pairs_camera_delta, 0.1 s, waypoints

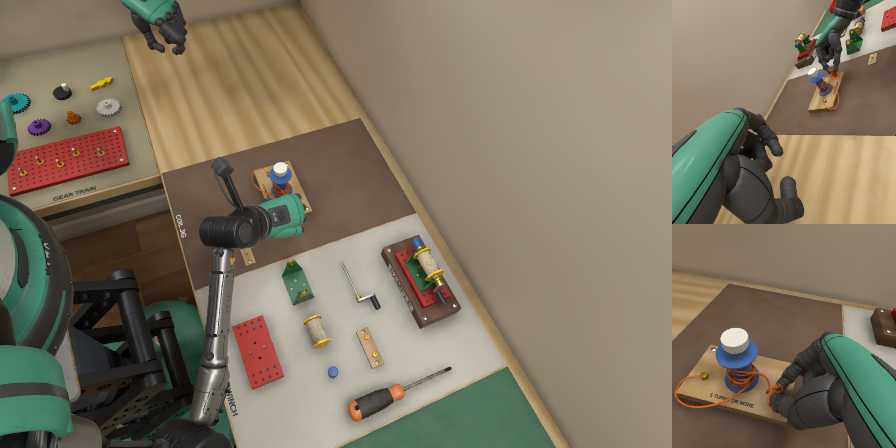R -113 -33 863, -20 -2 98, 95 -26 19, 0, tips 16 40 124, 16 59 125, 7 45 63, -10 43 56, -22 42 51. L -343 -355 887, 17 59 79, -88 -28 40, 14, tips 18 -27 106, 17 -67 107, 6 -44 74, -10 -40 66, -22 -40 59. Base. Camera 785, 6 -49 -87

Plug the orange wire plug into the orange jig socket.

R: position x=+0 y=+1 z=+3 rotation rx=-0.7 ry=-0.1 rz=+0.0 grip=+1 thumb thumb_x=+1 thumb_y=-2 thumb_z=+0 index index_x=-1 index_y=+2 index_z=+0 middle middle_x=+0 middle_y=-1 middle_z=+0 ring ring_x=+0 ring_y=+0 ring_z=-2 little little_x=+1 little_y=-1 little_z=+1 | L: position x=+1 y=+0 z=+0 rotation rx=-0.1 ry=+0.0 rz=+0.1 grip=+1 thumb thumb_x=-1 thumb_y=+0 thumb_z=+1 index index_x=+0 index_y=+0 index_z=+1 middle middle_x=+0 middle_y=+0 middle_z=-1 ring ring_x=+0 ring_y=+0 ring_z=+0 little little_x=+1 little_y=+0 little_z=+0 | base forward=+0 left=+0 turn_left=+0.0
